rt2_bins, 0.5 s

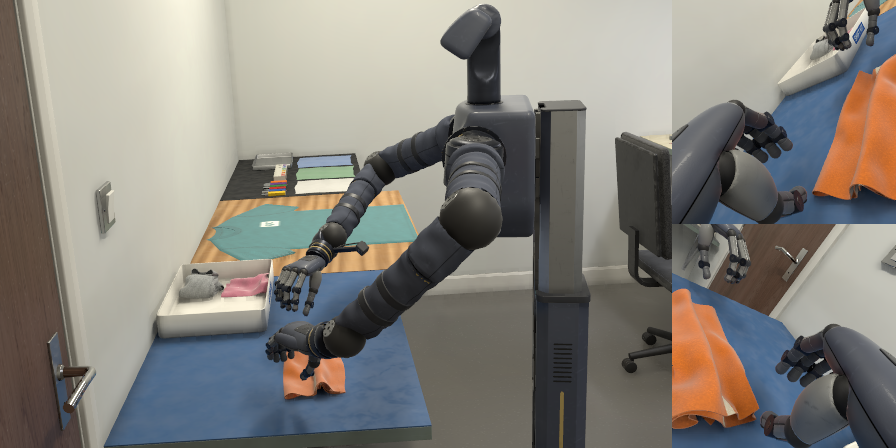R 468 71 82, 15 49 -86, 32 80 51, 41, tips 15 19 124, 21 74 126, 4 74 125, -12 75 122, -28 77 109. L 408 368 82, 34 -34 -88, -66 58 -48, 39, tips 15 -19 124, 21 -73 125, 4 -74 125, -12 -75 122, -28 -77 109. Base. Camera 41 1770 748, 18 -95 -26, -98 -18 -6

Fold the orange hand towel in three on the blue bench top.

0 125 141 130 98 138 78 150 128 128 128 128 128 128 128 128 128 128 128 128 128 128 128 127 117 129 148 151 174 148 128 129 128 128 127 128 128 127 128 128 128 128 128 128 128 128 128 128
